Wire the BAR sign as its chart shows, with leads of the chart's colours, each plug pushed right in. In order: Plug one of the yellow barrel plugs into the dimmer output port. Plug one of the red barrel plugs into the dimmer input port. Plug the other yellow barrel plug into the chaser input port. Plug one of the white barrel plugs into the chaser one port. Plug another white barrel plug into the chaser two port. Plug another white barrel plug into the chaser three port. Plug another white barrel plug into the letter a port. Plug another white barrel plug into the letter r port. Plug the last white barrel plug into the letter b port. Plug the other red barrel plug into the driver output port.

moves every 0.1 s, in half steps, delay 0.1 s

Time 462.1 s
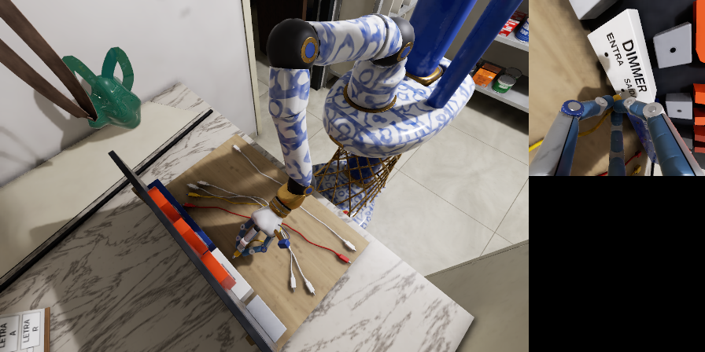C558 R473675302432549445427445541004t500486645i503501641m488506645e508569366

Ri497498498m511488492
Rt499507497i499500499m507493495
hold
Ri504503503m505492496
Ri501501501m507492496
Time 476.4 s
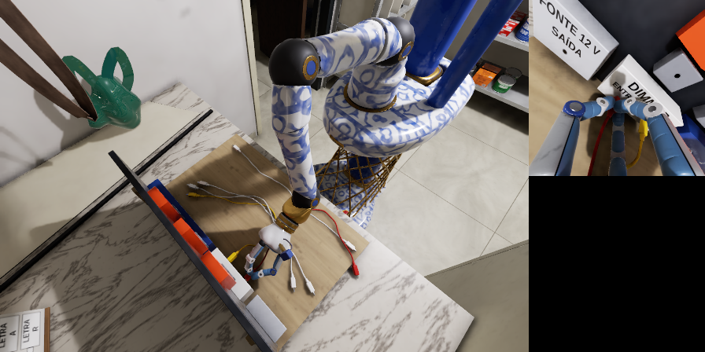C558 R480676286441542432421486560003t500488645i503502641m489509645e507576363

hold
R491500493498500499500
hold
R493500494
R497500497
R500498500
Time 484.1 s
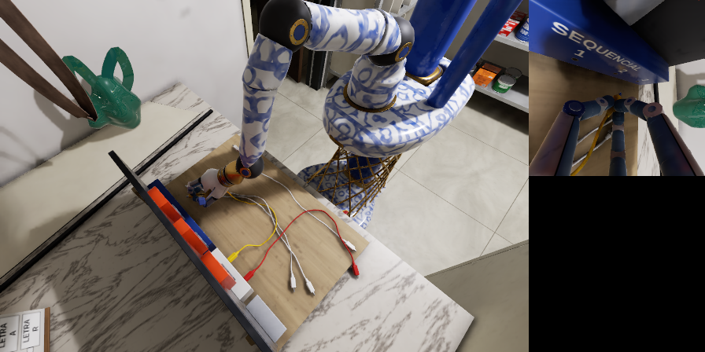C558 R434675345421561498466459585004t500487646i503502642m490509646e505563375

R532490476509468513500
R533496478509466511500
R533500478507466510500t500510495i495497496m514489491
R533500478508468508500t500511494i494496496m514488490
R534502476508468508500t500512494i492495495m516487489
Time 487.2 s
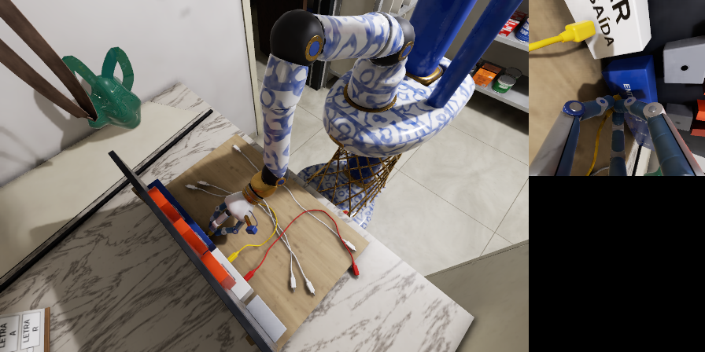C558 R452676317427553457432437539003t500488646i503502641m490508646e509565366

hold
R495500496498500499500
R492500498490500491500
R488500497482500482500
R488500497477500477500
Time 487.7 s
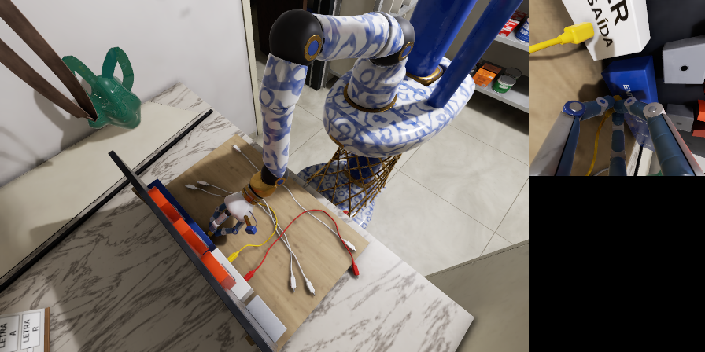C558 R452676316428554456431440541003t500488645i503502641m490508646e508565367

R487500494475500476500
R485502494475500476500
R485502494475498476500
R483502493475498476500i493497497m519486487
R484504491477500479500
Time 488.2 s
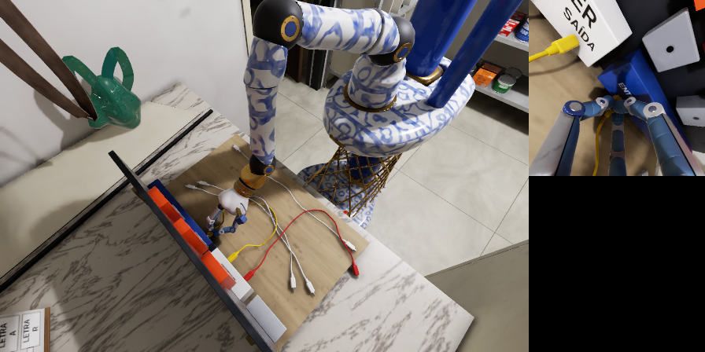C558 R451676316439557445421466551003t500488645i502502640m489508646e500566382

R489504495485500487500
R490504493493498494500
hold
hold
R497504497
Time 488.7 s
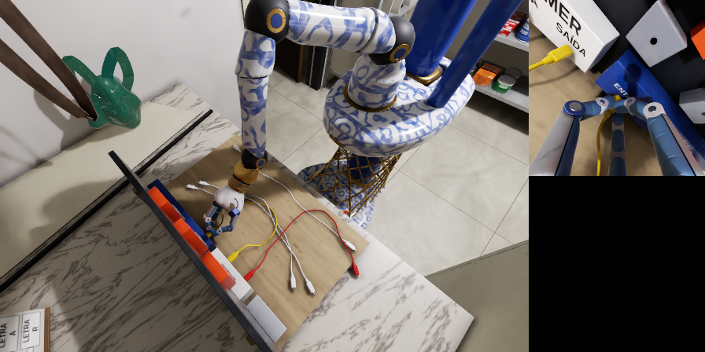C558 R450676316446557438418480553003t500488645i502502640m490508646e496568391

R500502500
R500502500
hold
hold
Rt500508496i496498498m510492494
Rt500499500i499500500m501500500
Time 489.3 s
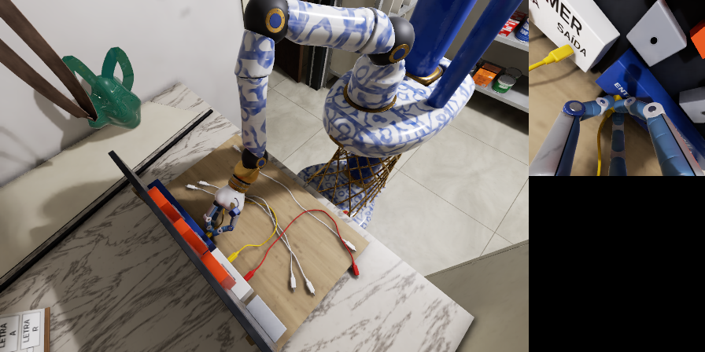C558 R450676316446557438418480553003t500488646i503502641m490509646e496568391

Ri501500500m499500500
Rt500499500i502501500m499501500
Rt500499499i503502500m498501499
Rt500498500m498501500
R498500499t500493500i509505503m493502500
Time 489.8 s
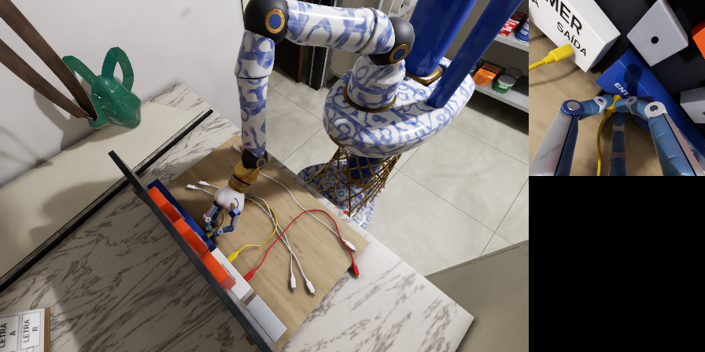C558 R450676316446557438418480553008t500485646i505503641m488510646e496568391

Rt500491501i511506504m494501500
Rt500495501i510506504
Ri507504503
R502498501t500501500
Ri503502501m499500500
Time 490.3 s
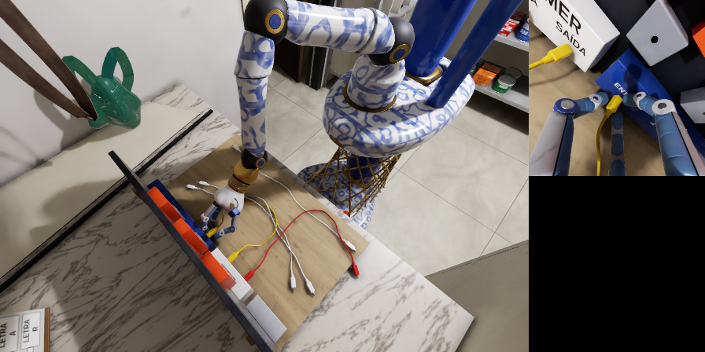C558 R450676316446557438418480553026t500477647i516510645m482511646e496568391

R505494504
R510486509i503501501
R515474521501502502500
R519464536505506504500i501500500
R510468553510514507500
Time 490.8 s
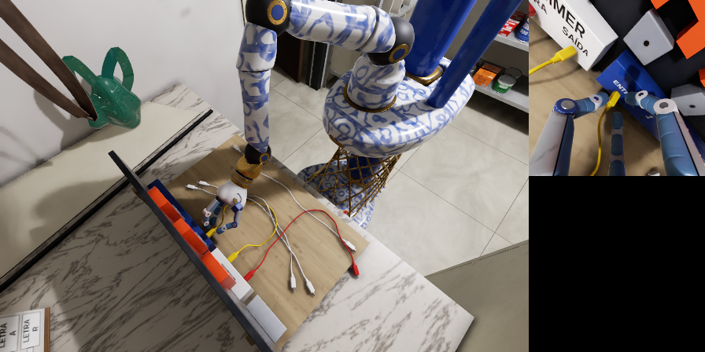C558 R453672319444556439419479554028t500478646i519511647m481511646e497565392

R496486567518522509500
R486498573520528510500
R482502570518532511500
R483502560514534508500
R486504550511538505500
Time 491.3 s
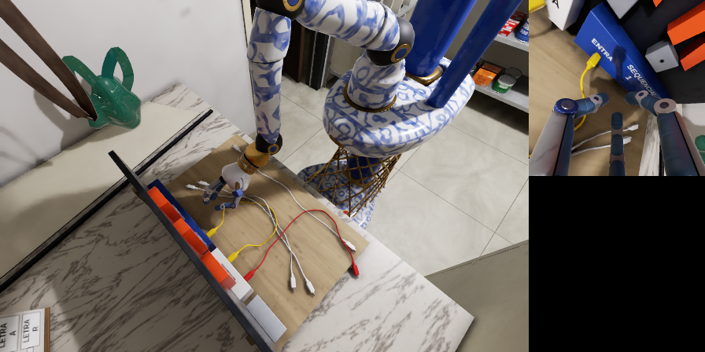C558 R450669338429559461434464566028t500478646i520511646m481511646e503555387

R491504541507540504500
R493504533506540502500
R492504529504540501500
R492504529502540501500
R492508529502540501500
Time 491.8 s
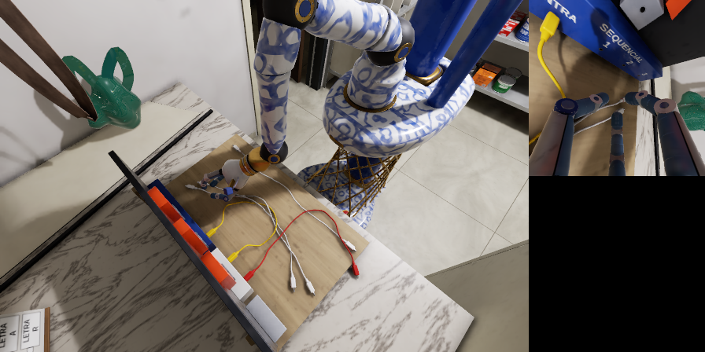C558 R447670349419558491461460583028t500478646i520511646m481511646e507556379

R492512529500540500500
R490518526500536500500
R492524527500532500500
R493524525502526501500
R495522517502518501500
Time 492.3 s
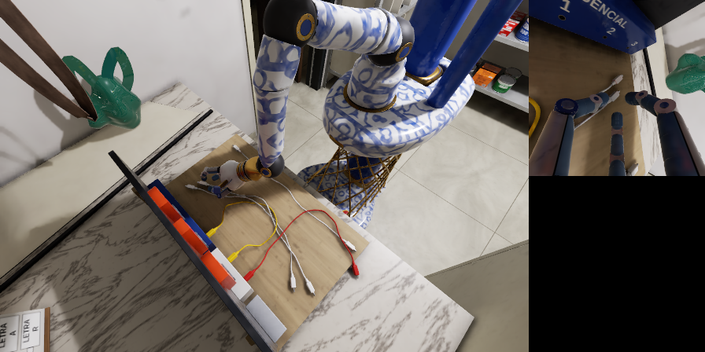C558 R445675357421559517490460591028t500478646i520511646m481511646e507561373

R497514512500510500500
R498506506
R499500502500502500500
hold
hold
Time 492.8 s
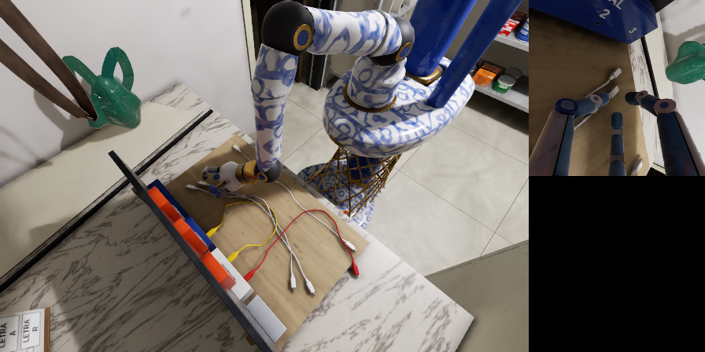C558 R445677359422559523496459591028t500478646i520511646m481511646e505565372

hold
R487504503500502500500
R473508507500506500500
R464518511500508500500
R464524509500506500500
R476526506500504500500
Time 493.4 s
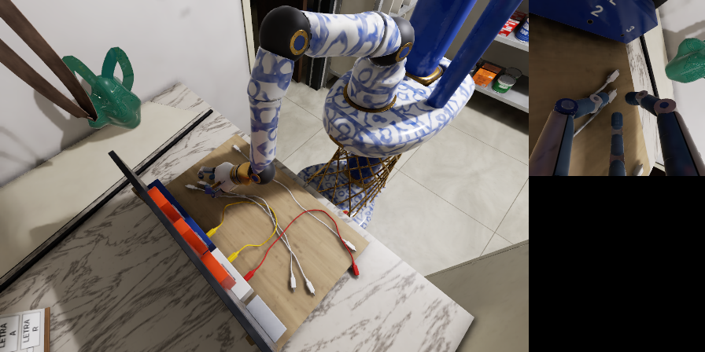C558 R440679361423559526499459591028t500478646i520511646m481511646e504568372

R491522502
R499514502
R500506500
hold
hold
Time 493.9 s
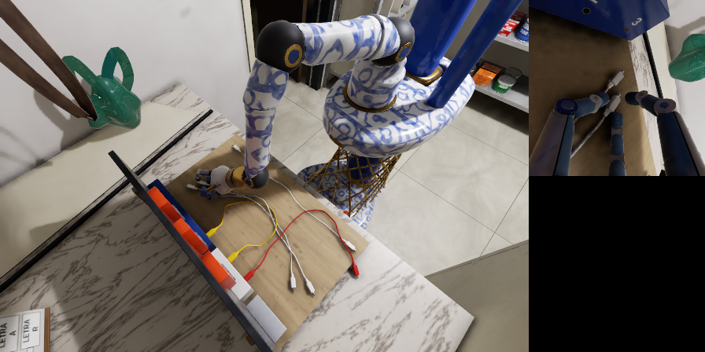C558 R437684361423558527501459591028t500479646i520511646m481511646e502573372

R500504500500498500500t500502500i498499500m502499500
R501506498t500507500i493496500m506496500
R500506500500498500500t500510500i490495500m510494500
R501506502t500502500i497498499m503498499
Rt500508497i490495495m510494495
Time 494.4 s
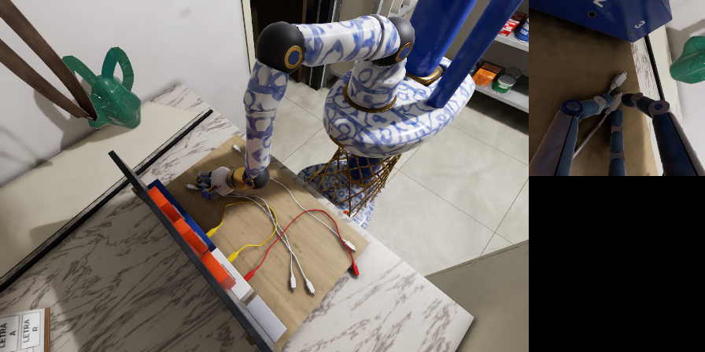C558 R437685361423558526500460592014t500485647i513507647m487508647e502573372

R500500500t500514493i484491490m517489489
R501488496501496498500t500517492i482490489m520488488
R503474490500492500500e503476511
R504456485502484501500i490494494
R504444478504476501500
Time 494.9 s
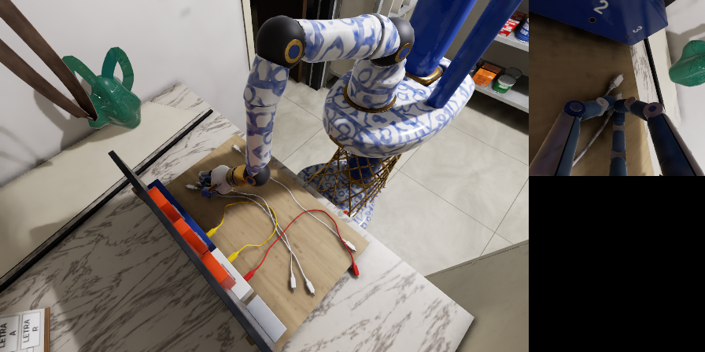C558 R437682360422559522496459591003t500488646i503502641m490509646e502571373

R507450477506470502500
R507462475507466504500
R507478475509464507500
R507488477510464507500
R506496479512466508500
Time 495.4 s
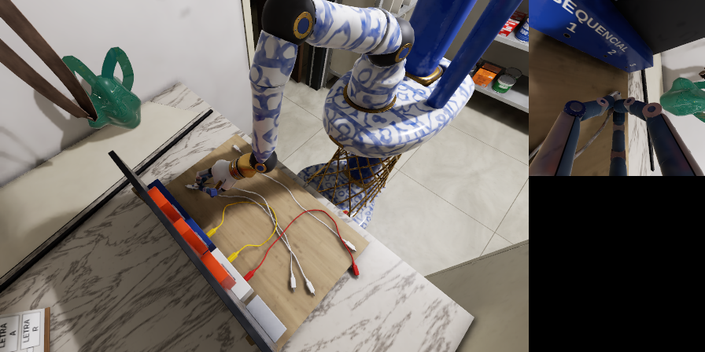C558 R439671352416555502471453583003t500488646i503502641m491509646e506561375

R505498481512466508500
R505500481512464508500
R505502481512464508500
R507504477512464510500
R507504475512464510500
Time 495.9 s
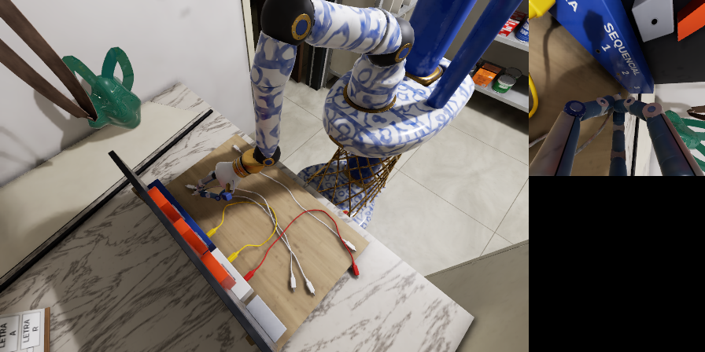C558 R440671346415550481451441564003t500488646i503502641m491509646e506561376

R506506473512464508500
R507510469512466508500
R508514465510468507500
R508516465507472506500
R506514471505480505500
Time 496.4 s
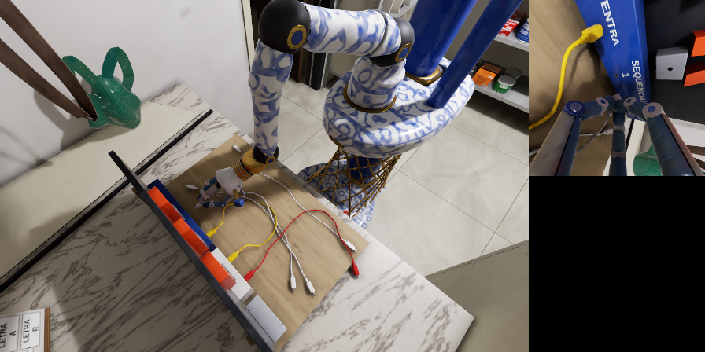C558 R442674337421547460439431540003t500488646i503502641m491509646e504564375

R504512478503486503500
R503506488
hold
R500500500
hold
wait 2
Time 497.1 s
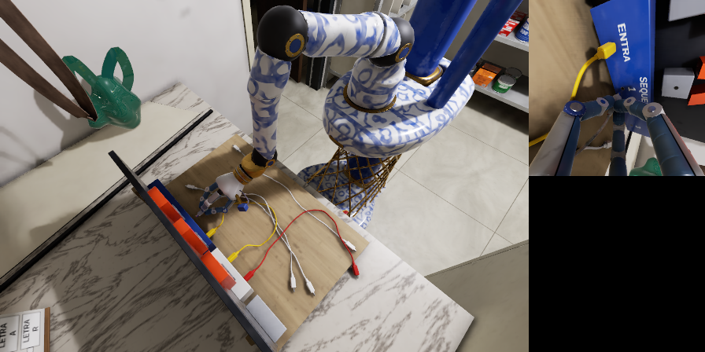C558 R443676333424546455437429533003t500488646i503502641m491509646e503567374

R498500499497498503500
R499500498495498505500
R497502497492496508500
R495504495490494512500
R497504497491496510500
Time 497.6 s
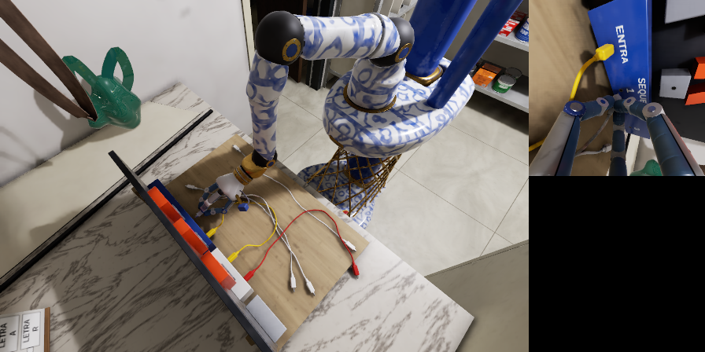C558 R442676332423540451440428535003t500488646i503502641m491509646e502570375

R499504498492496508500
R497502497
R493502496
R490500497
R492500498
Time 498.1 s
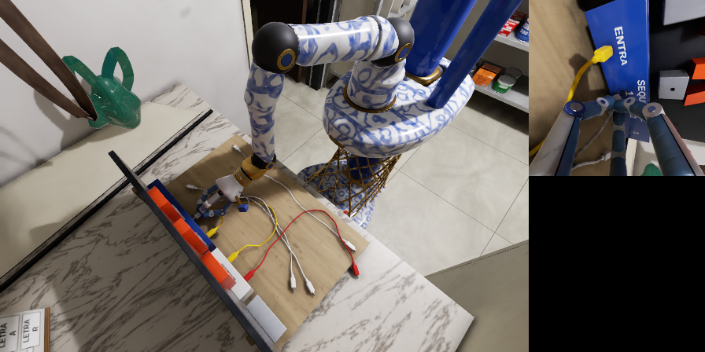C558 R441677331422534447443427537003t500488646i503502641m491509646e500575375

R495500496
R496500493
hold
hold
R497500497
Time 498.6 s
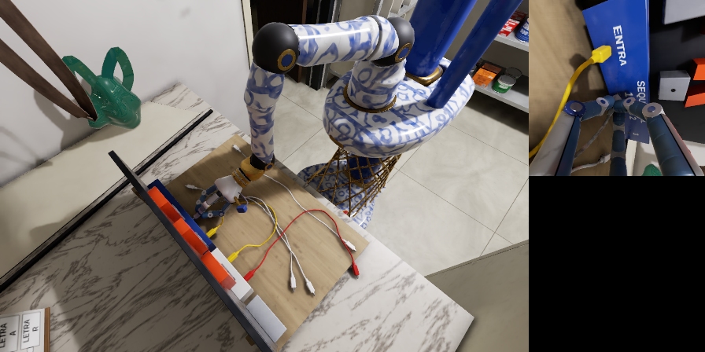C558 R440677331422534448443427537002t500488646i502501641m491509646e500575375

hold
R495498496499500498500
R493498496490500491500
R491498495482500482500
R489498495477500477500
R489498495477500477500
R488498492475500476500
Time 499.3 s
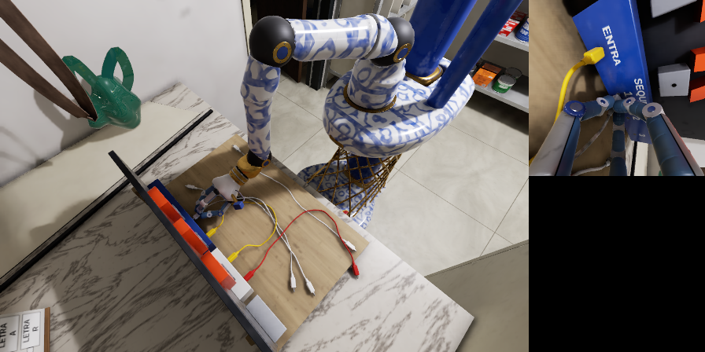C558 R439676331426537444435438545002t500488646i502501641m490509646e498574380

R486498492475498476500
R486500492475498478500
R486500492477500479500
R490500493485500485500
R491500493
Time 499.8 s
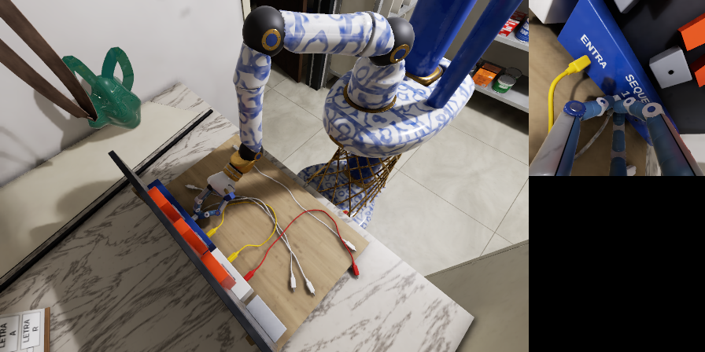C558 R438676330434539436425464556002t500488646i502501641m491509646e494574391

hold
hold
R497500497
R500500500
R500500500
hold
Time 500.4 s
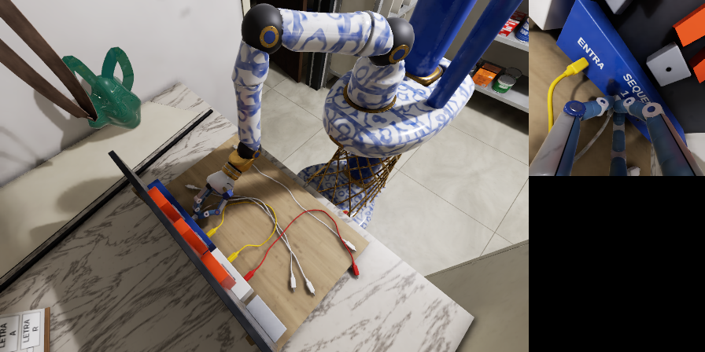C558 R438676330435539435424467556002t500488646i502501641m491509646e494574392

hold
Rt500508497i495497497m509492495
Rt500501500i499500500m501500500
Rt500499500i501501500m499500500
Rt500499499i502501500m499501499
Rt500498499i503501500m498500499
Rt500498500i503502501m498501500
Rt500493500i510506502m493502500
Rt500493501i511507504m493501501
Ri511506504m495500501
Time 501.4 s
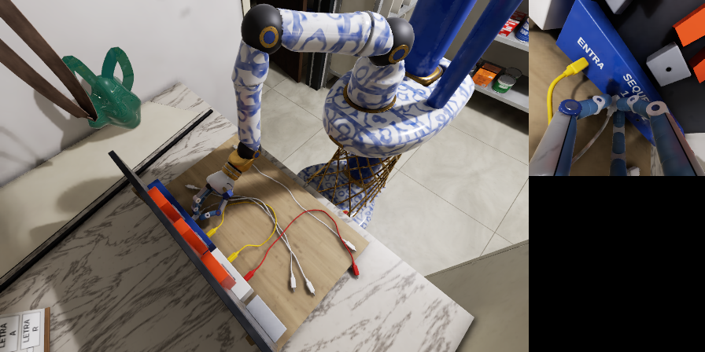C558 R438676330435538435424467556016t500481646i509505643m485512646e494574392

Ri507504503m497499501
hold
R502498501i502501501
R505494505
R510484509
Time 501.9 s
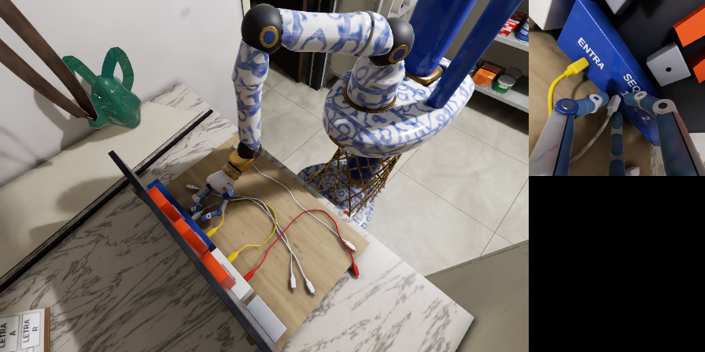C558 R438676330435539435424467556027t500478647i518510646m481511647e494574392

R518474518502502499500
R527466528507508498500i501500500
R530470535512516495500
R525486536519522491500
R519500535522528489500
